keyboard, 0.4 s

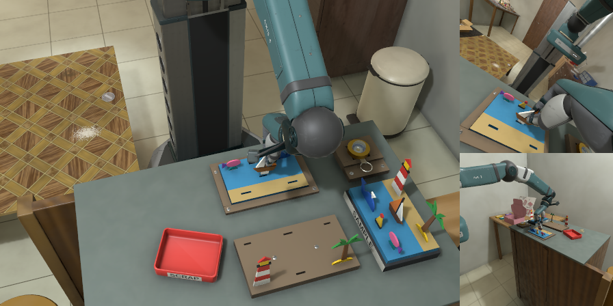R 77 715 589, -10 99 3, -13 -5 99, 0, tips 15 39 124, 16 52 126, 6 44 68. Base. Camera 1717, 0 77 64, 100 0 0

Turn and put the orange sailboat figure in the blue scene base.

> a2 f8 w1 i1
